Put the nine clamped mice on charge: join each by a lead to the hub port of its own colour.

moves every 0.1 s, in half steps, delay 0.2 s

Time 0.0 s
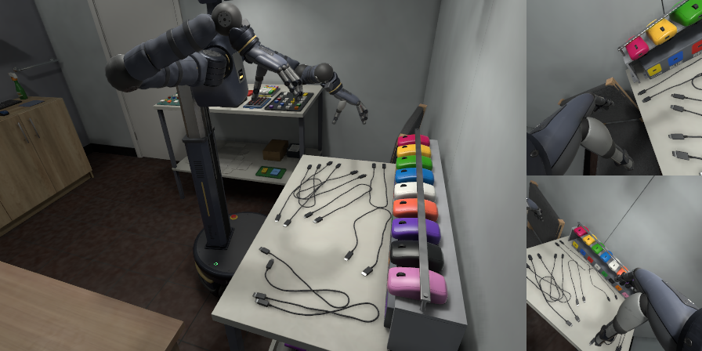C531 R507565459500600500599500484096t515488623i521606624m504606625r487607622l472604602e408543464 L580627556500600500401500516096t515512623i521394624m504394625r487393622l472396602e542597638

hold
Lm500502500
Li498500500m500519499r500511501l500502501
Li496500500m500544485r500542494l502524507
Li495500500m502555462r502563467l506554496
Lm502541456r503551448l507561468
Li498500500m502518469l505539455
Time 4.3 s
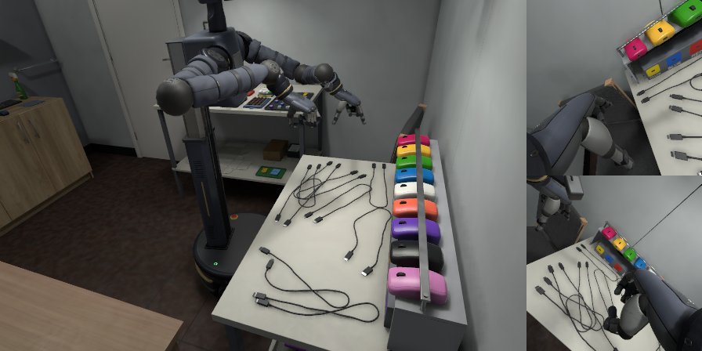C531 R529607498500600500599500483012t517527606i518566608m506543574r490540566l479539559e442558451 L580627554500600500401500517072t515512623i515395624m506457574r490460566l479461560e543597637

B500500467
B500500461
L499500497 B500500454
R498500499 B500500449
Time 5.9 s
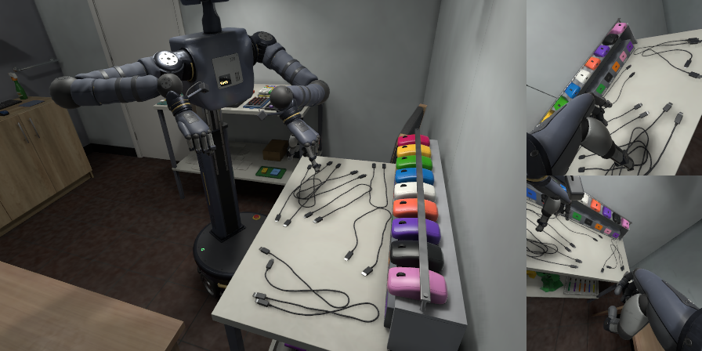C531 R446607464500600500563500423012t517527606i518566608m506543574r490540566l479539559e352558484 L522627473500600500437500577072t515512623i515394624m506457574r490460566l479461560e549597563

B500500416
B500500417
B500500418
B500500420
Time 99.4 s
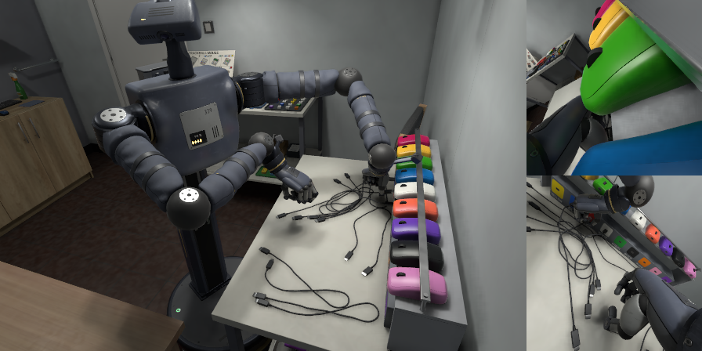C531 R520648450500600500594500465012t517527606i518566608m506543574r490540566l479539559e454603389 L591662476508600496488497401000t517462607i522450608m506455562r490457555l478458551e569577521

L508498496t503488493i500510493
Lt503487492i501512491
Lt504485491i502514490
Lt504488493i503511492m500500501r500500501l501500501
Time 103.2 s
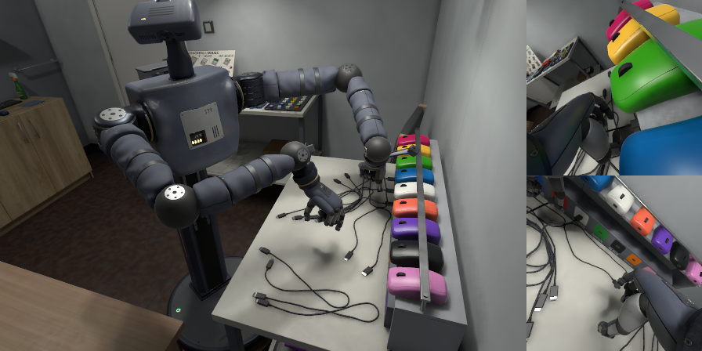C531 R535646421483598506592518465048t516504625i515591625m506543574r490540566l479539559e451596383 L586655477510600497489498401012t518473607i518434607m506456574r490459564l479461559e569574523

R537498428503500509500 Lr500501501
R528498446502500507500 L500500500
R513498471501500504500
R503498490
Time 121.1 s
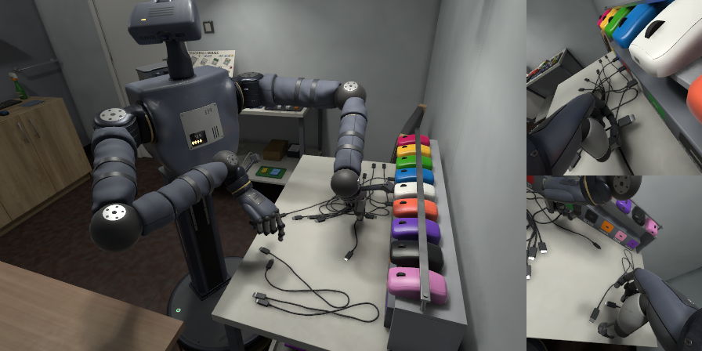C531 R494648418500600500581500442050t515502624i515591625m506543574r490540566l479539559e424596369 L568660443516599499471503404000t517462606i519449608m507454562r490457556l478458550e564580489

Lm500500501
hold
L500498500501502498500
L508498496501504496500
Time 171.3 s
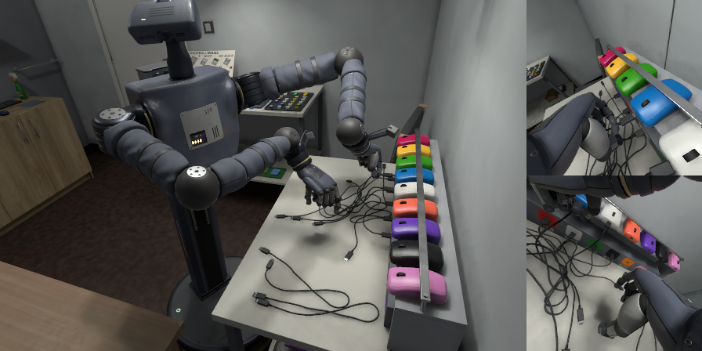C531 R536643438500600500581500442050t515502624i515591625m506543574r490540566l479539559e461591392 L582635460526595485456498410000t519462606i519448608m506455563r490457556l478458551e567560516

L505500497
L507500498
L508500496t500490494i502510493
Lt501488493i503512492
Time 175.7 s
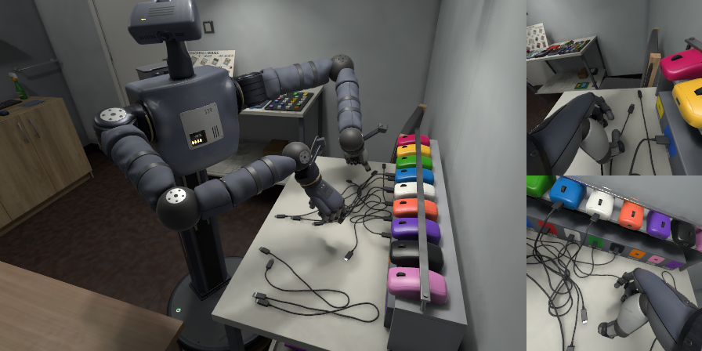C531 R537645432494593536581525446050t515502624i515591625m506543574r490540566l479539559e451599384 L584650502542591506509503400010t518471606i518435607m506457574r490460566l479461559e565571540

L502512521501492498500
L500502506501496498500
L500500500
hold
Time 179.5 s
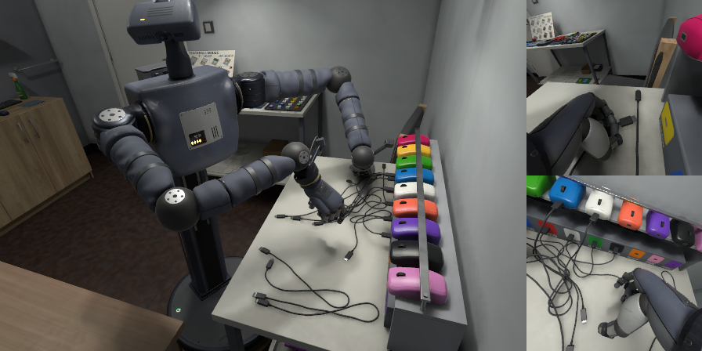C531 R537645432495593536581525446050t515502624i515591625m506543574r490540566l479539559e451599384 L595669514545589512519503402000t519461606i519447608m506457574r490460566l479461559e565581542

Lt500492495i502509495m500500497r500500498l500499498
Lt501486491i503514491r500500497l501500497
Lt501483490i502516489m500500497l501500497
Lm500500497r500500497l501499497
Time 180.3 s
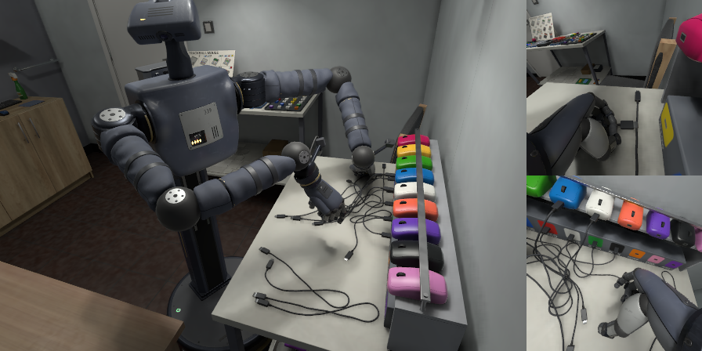C531 R537645432495593536581525446050t515502624i515591625m506543574r490540566l479539559e451599384 L595669514545589512519504402000t518459604i519447608m507457569r490460561l479461555e565581542

Lm500500497r500499497l500499498
Lm500500497l500499498
hold
Lm500499498r500499499l500499499
hold
Lm500499499r499499499
Lr499499499
Lr500498499
L497510501t502485492r500499500
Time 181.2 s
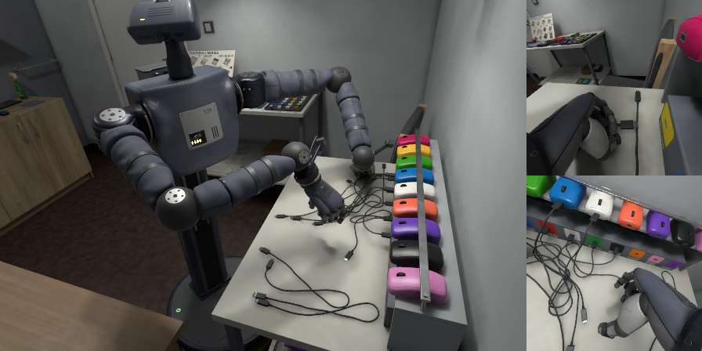C531 R537645432495593536581525446050t515502624i515591625m506543574r490540566l479539559e451599384 L595669514545589512519504402000t518459604i519447608m507455563r490458556l478459551e565581542

L499506502500500500500t502490495i502510493m500500502r500500502l500500501
L502500501500502500500t501500500i500500498m500502507r500502506l500501503
L504500501501514504500t500507502i499493500m500501507l501502507
L503500503500524508500t500508502i499492500r500502507
L501498503499530510500t500509503i499493501m500500503r500501505e487502534
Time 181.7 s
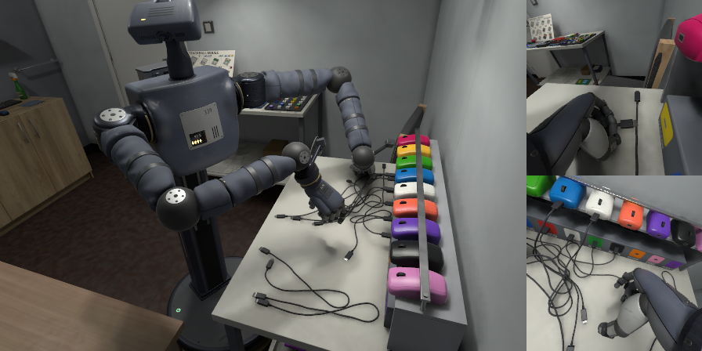C531 R537645432494593536581525446050t515502624i515591625m506543574r490540566l479539559e451599384 L596669514545589512517504402000t517459604i519446607m507457567r490459560l478459553e565581542

L504498501499530510500t499507503m500500502r500501503l500500502
L505500504500530508500i500499500m500500502r500500502
L504502501500528508500i500501500m500500502l500500501
L502508501500518506500i500501500m500500502
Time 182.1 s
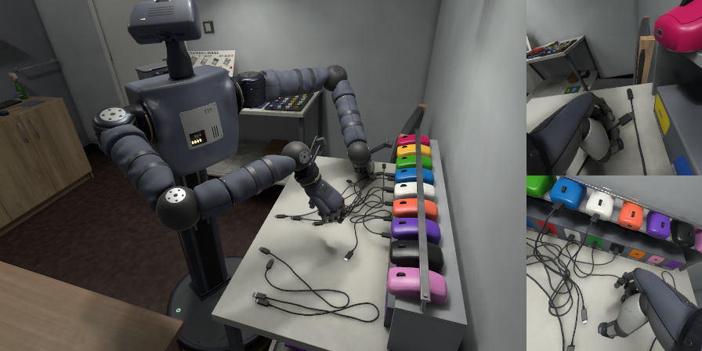C531 R537645432495593536581525446050t515502624i515591625m506543574r490540566l479539559e451599384 L596669515539592502495504400005t518467606i518439608m507457571r490460565l479461559e563581548

L500512500m500500502
L500514500t499502501
Lt498502501
Lt499501501i500502500r500500499
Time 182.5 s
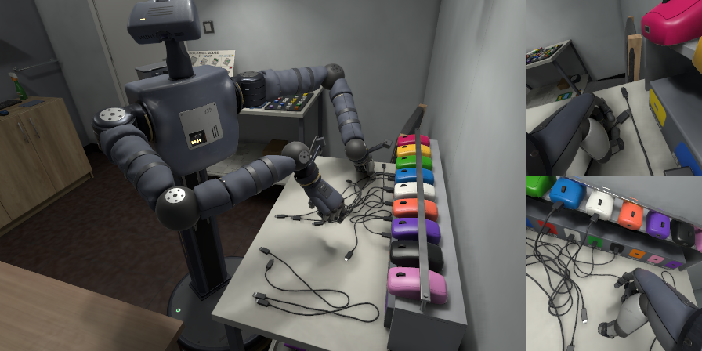C531 R537645432495593536581525446050t515502624i515591625m506543574r490540566l479539559e451599384 L596669514536593498484504401004t519467605i518439608m507457574r490460566l479461559e561580552

Lt499497500i501504499m500500498r500499498l500500499
L501510503500498500500t499494498i501507497m500500497r500500497l501500497
L503504503500490500500t499493498i501506497m500500497r500500497
L506498502501482498500t499496500i500502499m500500497r500500497
L504496499501478496500t499505503i499494503m500500502r500500502l500500502
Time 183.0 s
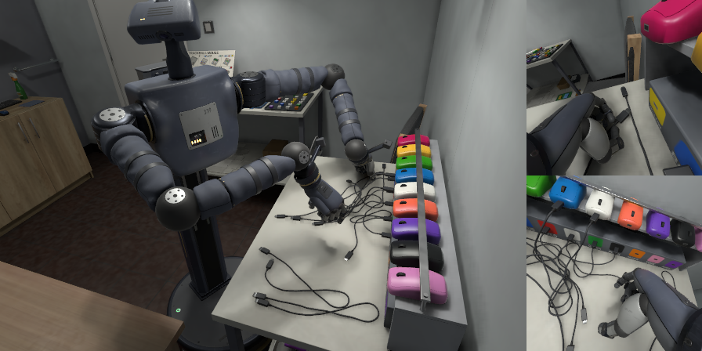C531 R537645432495593536581525446050t515502624i515591625m506543574r490540566l479539559e451599384 L596670514536593497484503401000t519465604i519443606m507457572r490460564l479461558e561580552

L502498501501478498500t499507504i498492504r500500502l500500502
L500502500500486500500t500505503i499494503
Lt500504502i500499500m499500502r500500502l500500501
hold
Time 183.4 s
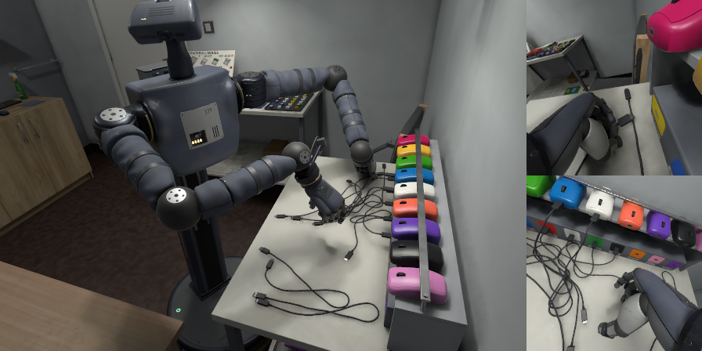C531 R537645432494593536581525446050t515502624i515591625m506543574r490540566l479539559e451599384 L597669515538593503499504400000t518464605i518441608m507457572r490460564l479461558e562581549

L502500501t499504502
Ll500500501
hold
hold
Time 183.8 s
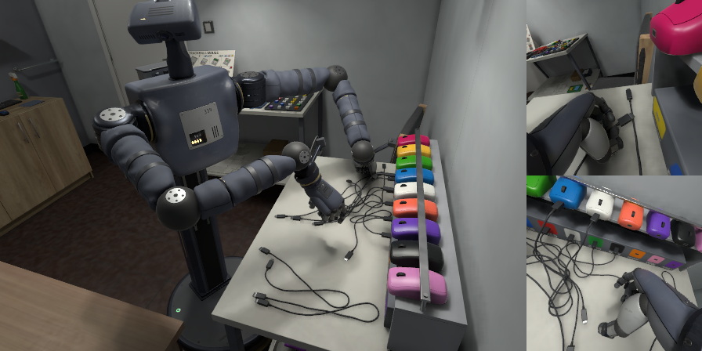C531 R537645432495593536581525446050t515502624i515591625m506543574r490540566l479539559e451599384 L597669515537593504501504400003t518466606i518439608m506457574r490460566l479461559e563581548

hold
L498510499t500497501i501505500
L496516499t500496500i500505500
Li500505500
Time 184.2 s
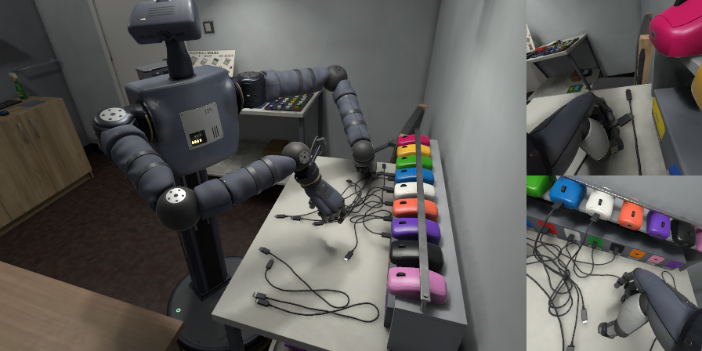C531 R537645432494593536581525446050t515502624i515591625m506543574r490540566l479539559e451599384 L598669515537593504501504400004t518467606i518439608m506457574r490460566l479461560e563581548

Li500505500
Lt498499501
Lt498499501i500504501
Lt498498501i500504500
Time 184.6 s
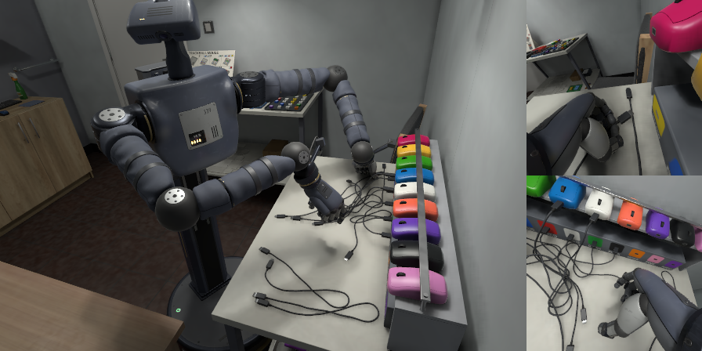C531 R537645432495593536581525446050t515502624i515591625m506543574r490540566l479539559e451599384 L597669514538592504501504400000t519463605i519445607m506457574r490460566l479461560e563581548

Lt498498501
Lt498497501i500504500
hold
Lt499497501
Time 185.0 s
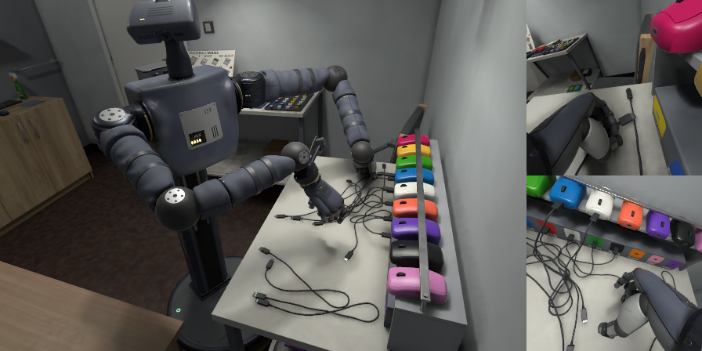C531 R537645432495593536581525446050t515502624i515591625m506543574r490540566l479539559e451599384 L597669515538592504501504400000t519462605i519448607m506457574r490460566l479461560e563581548

Lt499495498i501506497m500499499r500500499l500500499
Lt500488493i502512492m500500497r500500497l500500497
Lt501483489i504516488l501500497
L501512503m500500497r500500497
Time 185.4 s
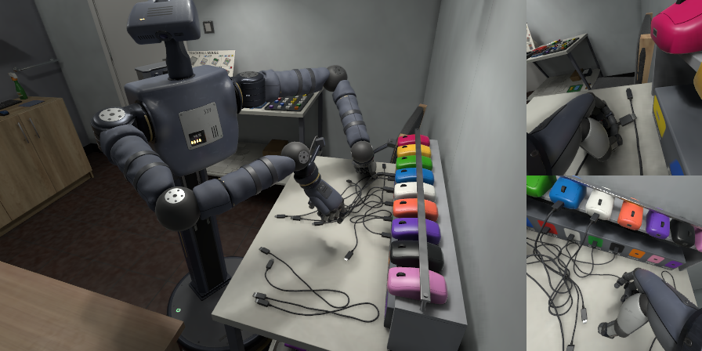C531 R537645432495593536581525446050t515502624i515591625m506543574r490540566l479539559e451599384 L597669514538592504501504400000t519461606i519448608m506457574r490460566l479461560e563581548

L501500503m500500497r500500497l501499498
L499486502m500500497r500500497l501500498
L495464503500506500500m500500497r500500497l500500498
L489448503499516502500t501487493i503513492m500500497r500500497l500500498
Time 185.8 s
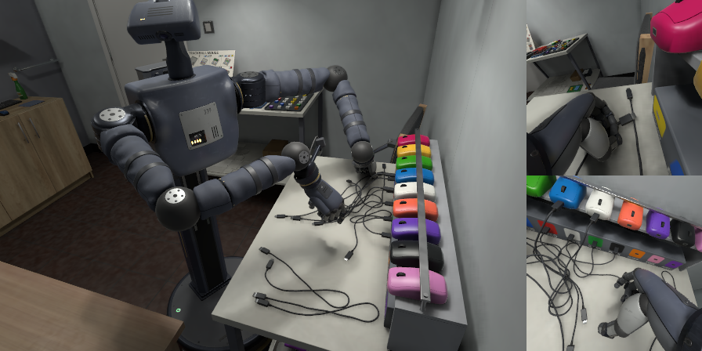C531 R537645432495593536581525446050t515502624i515591625m506543574r490540566l479539559e451599384 L597669515537593504501504400000t519461605i519448608m506457570r490460563l479460556e563581548

L485456502501530504500t500492496i502509495m500500497l500500498
L489476501501540504500t500493496m500500497r500499497l500499498
L508492496501530503500t500492496l500499498
L524498491m500499498
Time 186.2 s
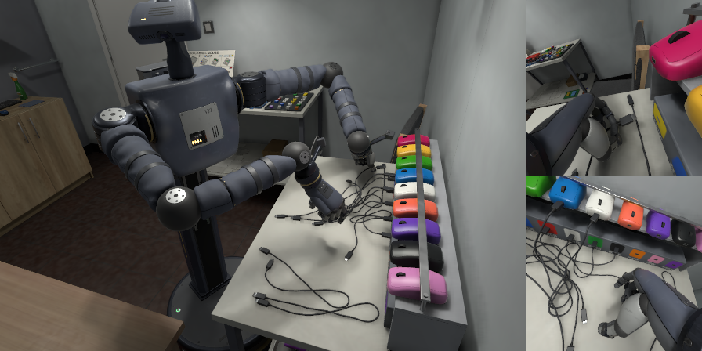C531 R537645432494593536581525446050t515502624i515591625m506543574r490540566l479539559e451599384 L595661515536593499489504401000t519461606i519448608m506457566r490460559l479460554e559579556

L520500490500502500500r499499499l500499499
Lm500499499l500499499
Lm500499499r499499499
Lr500498499
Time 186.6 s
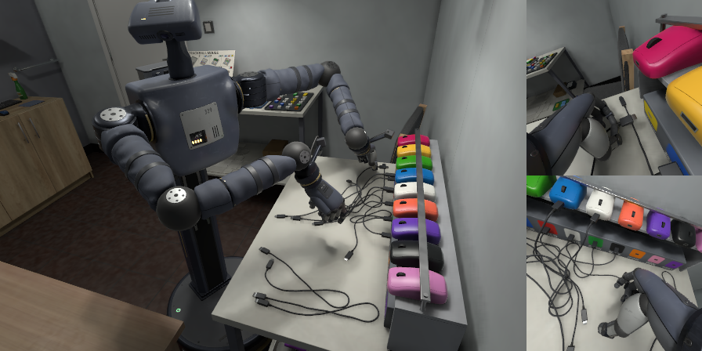C531 R538645432494593536581525446050t515502624i515591625m506543574r490540566l479539559e451599384 L598660513534594495476504403000t519461606i519448608m506456563r490459557l479459552e558579558

L500500500
hold
L503500499500502500500
L509500499500506500500
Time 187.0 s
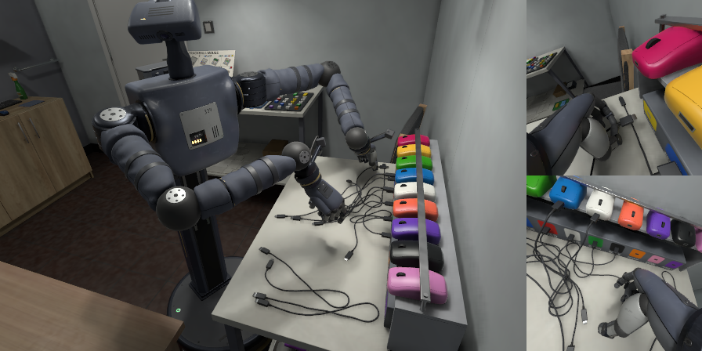C531 R537645432494593536581525446050t515502624i515591625m506543574r490540566l479539559e451599384 L598660513534594495476504403000t519461606i519448608m506455562r490457556l478458551e558579558

L513500498503508499500
L514500496503510499500
L513500493501510498500
L514500496501508498500
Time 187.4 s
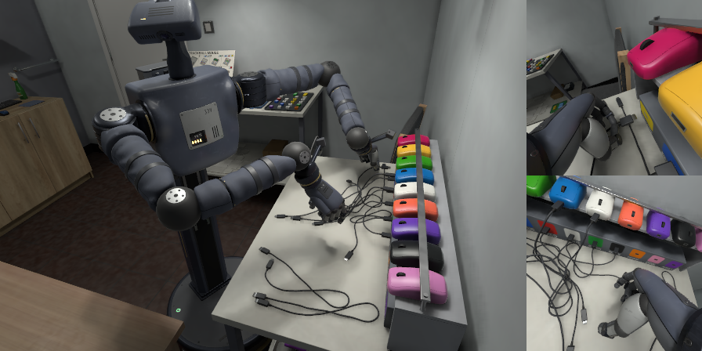C531 R537645432494593536581525446050t515502624i515591625m506543574r490540566l479539559e451599384 L600660513534594495472505404000t519461606i519448608m506455562r490457556l478458551e558579558

L509500497501506498500
hold
L500500500
hold
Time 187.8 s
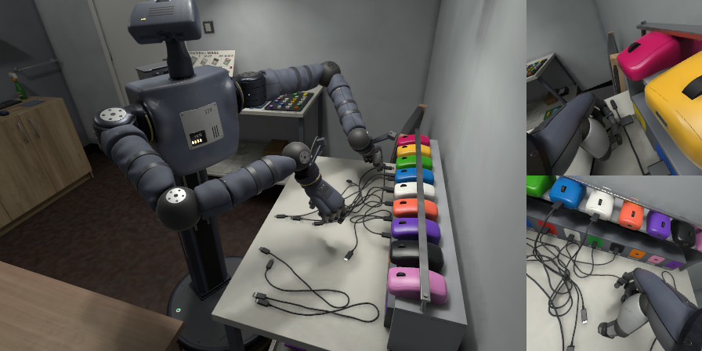C531 R537645432494593536581525446050t515502624i515591625m506543574r490540566l479539559e451599384 L602660512535593493466506406000t519461606i519448608m506455562r490457556l478458551e558579558

hold
L503498499
L504498499
L504500499
L503502499
L503500499
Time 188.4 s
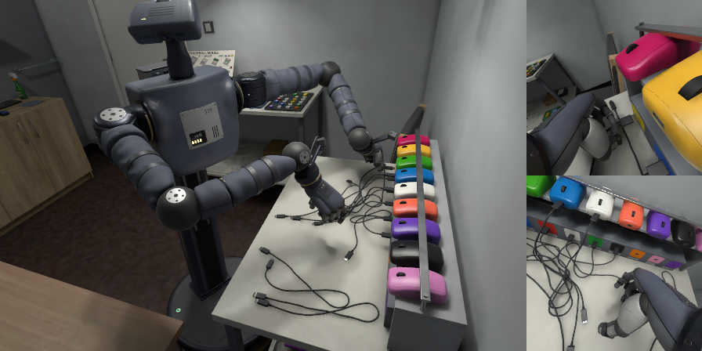C531 R537645432494593536581525446050t515502624i515591625m506543574r490540566l479539559e451599384 L603660512535593493466506406000t519461606i519448608m506455562r490457556l478458551e558579558

L503498499
L503498499
L505498497
L507500498
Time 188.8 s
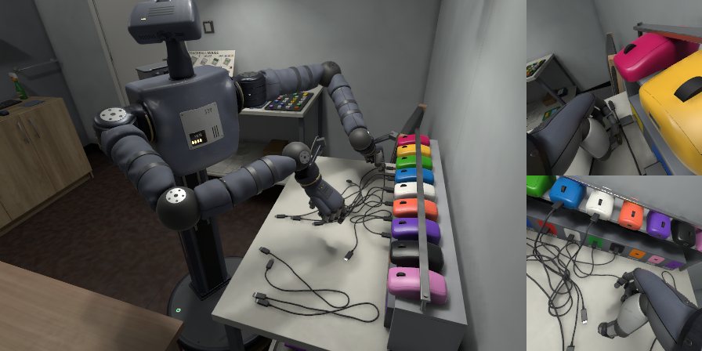C531 R537645432494593536581525446050t515502624i515591625m506543574r490540566l479539559e451599384 L604660512535593493466506406000t519461606i519448608m506455562r490457556l478458551e558579557

L508500496
Lt500490494i502510493
L503500497500500500500t501488493i503512492
Lt501486492i503514491
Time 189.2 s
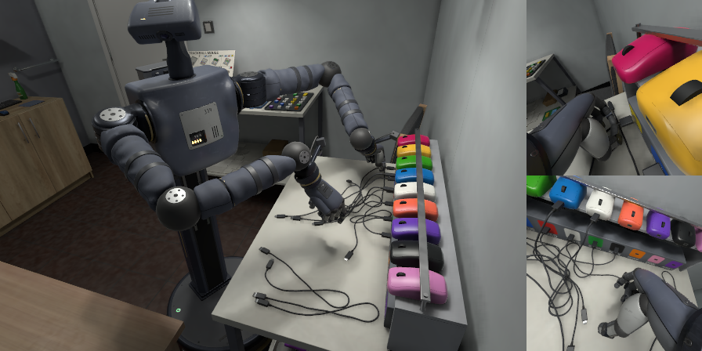C531 R537645432495593536581525446050t515502624i515591625m506543574r490540566l479539559e451599384 L604660511535593493466506406000t519461606i519448608m506455562r490457556l478458551e559579557

Lt501485490i503515489
Lt501482488i504517487
L508500496
L512500495
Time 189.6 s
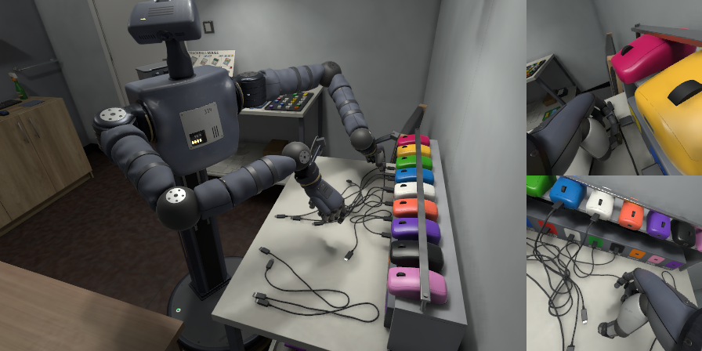C531 R537645432494593536581525446050t515502624i515591625m506543574r490540566l479539559e451599384 L605660511535593493466506406000t519461606i519448609m506455562r490457556l478458551e559579557

L514500494
L513502492
L513500493
L514500494
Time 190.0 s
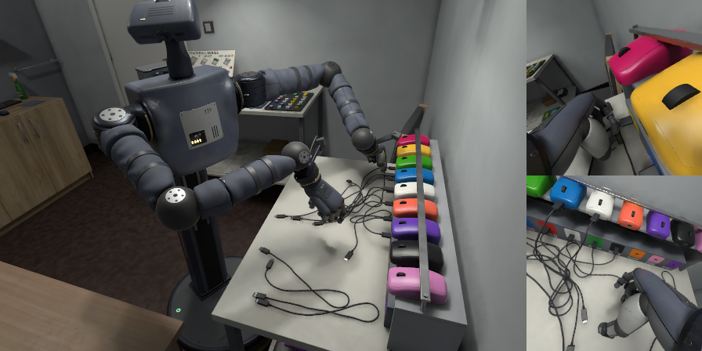C531 R537645432495593536581525446050t515502624i515591625m506543574r490540566l479539559e451599384 L606660511535594493466506406000t519461606i519448609m506455562r490457556l478458551e559579556

L516502495
hold
hold
R504502499 L509500499t502483489i504517488
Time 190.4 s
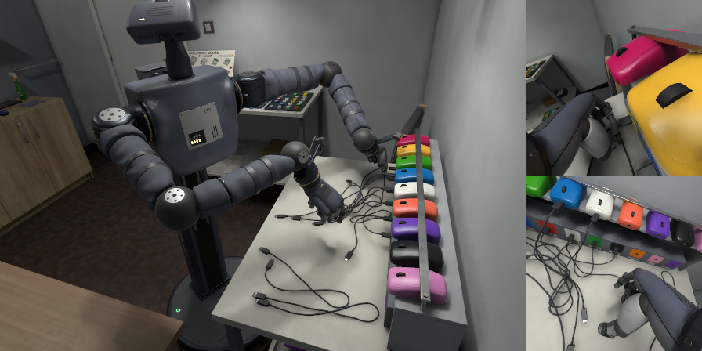C531 R537645432495593536581525446050t515502624i515591625m506543574r490540566l479539559e451599384 L606660510535594493466506406000t518461606i519448608m506455562r490457556l478458551e560579555

L502500501t501491500i501509499m500500502r500501502l500501501
L500500500t498513514i497484514m500501507r500501504l501501503
L500498500t493533517i495465516m500500507r500503507l501503506
L488492505t498535513i496462512m500501509r500502508l501502507
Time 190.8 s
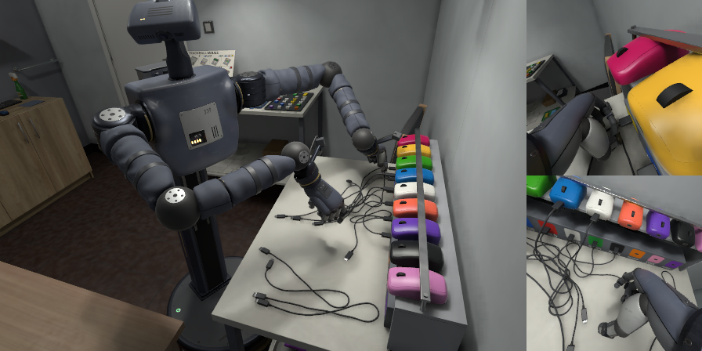C531 R537645432495593536581525446050t515502624i515591625m506543574r490540566l479539559e451599384 L606659510535593493466506406000t518461607i519448609m506455563r490457556l478458551e559579556

L471482514501504503500t500526505i499476503r500501505
L462470526498520506500t501511500i501490500m500501504r500500502
L465466537496540511500t500504500i501497500r500500501l500500501
L479472541495556517500r500500501
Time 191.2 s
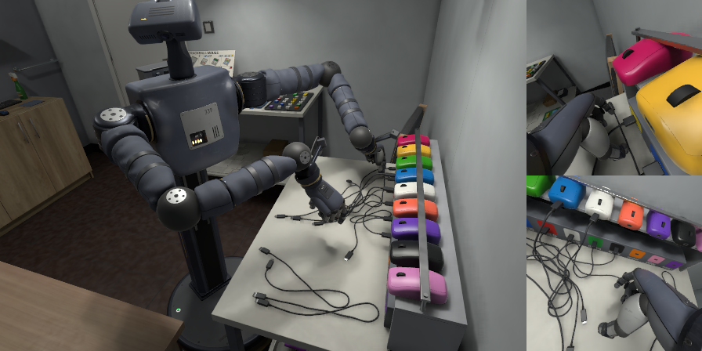C531 R538645432494593536580526446050t515502624i515591625m506543574r490540566l479539559e451599384 L603657512534594493465506407045t515494624i514412625m506457573r490460565l479461558e558578559

L494480540495568522500e403510595
L506484535499572523500e411514575
L509486532503572524500e428506555
L511486533505574523500e449496534
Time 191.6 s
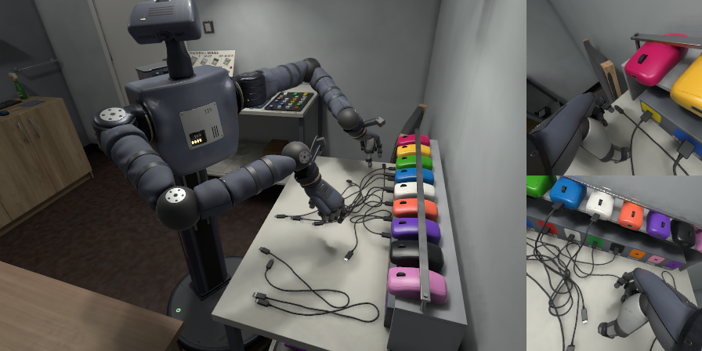C531 R537645432494593536581525447050t515502624i515591625m506543574r490540566l479539559e451599384 L598652520517596480432497427050t515498624i515409625m506457574r490460566l479461559e540579580

L509488532508574521500e466492523
L509488530511572518500e484492510
L510488528514572517500e497490503
L506490527516570516500e508492496
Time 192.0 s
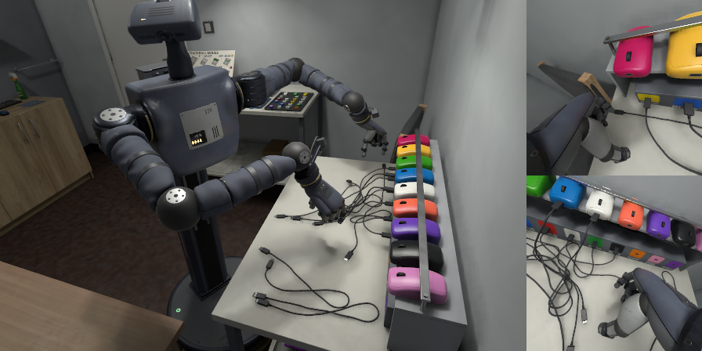C531 R537645432494593536581525446050t515502624i515591625m506543574r490540566l479539559e451599384 L598649527489598481405484472050t515498624i515409625m506457574r490460566l479461559e528579588

L505490523515564513500e510496495
L503492518512550508500
L502494513511536506500
L500496506507520504500
